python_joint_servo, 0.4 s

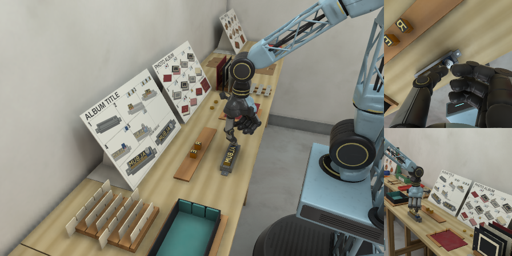R joints -2 -4 9 133 1 50 131, 444 79 82, 0 0 -100, -51 -86 0, 3, tips 0 -11 181, 30 14 133, 0 15 132, -30 14 132. Torso joints 299. Base. Camera 209 931 681, 38 -75 -54, -90 -44 0
arm.servo_j([-0.033, -0.067, 0.164, 2.330, 0.013, 0.878, 2.290])
arm.gripper.move(0.003)
arm.move_thumb(0.000, -0.011, 0.181)
arm.move_index(0.030, 0.014, 0.133)
arm.move_middle(0.000, 0.015, 0.132)
arm.move_ring(-0.030, 0.014, 0.132)
torso.move(0.299)
base.move(0.000, 0.000, 0.000)

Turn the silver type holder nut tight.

arm.servo_j([-0.056, -0.069, 0.121, 2.332, 0.008, 0.878, 1.619])
arm.gripper.move(0.000)
arm.move_thumb(0.000, 0.000, 0.176)
arm.move_index(0.030, 0.014, 0.132)
arm.move_middle(0.000, 0.015, 0.133)
